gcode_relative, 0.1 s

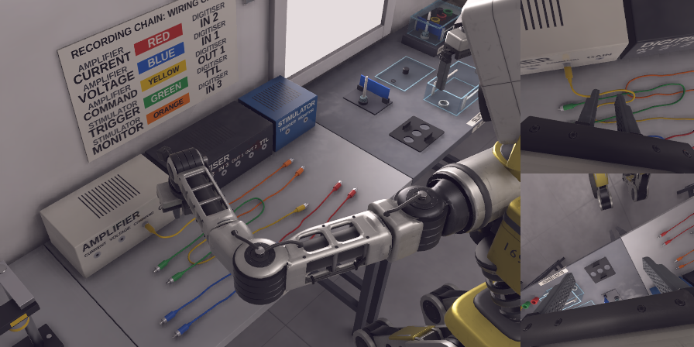R 340 -150 1088, 0 0 -100, 0 100 0, 110. L 443 516 885, 34 -3 -94, -10 -99 0, 27. Base. Camera -405 785 1821, 64 -35 -69, -48 -88 0

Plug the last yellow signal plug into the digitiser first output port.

T2 G91 G1 X-3.2 Y-17.9 Z0.6 A-0.1 B0.0 C-5.3 S26.7
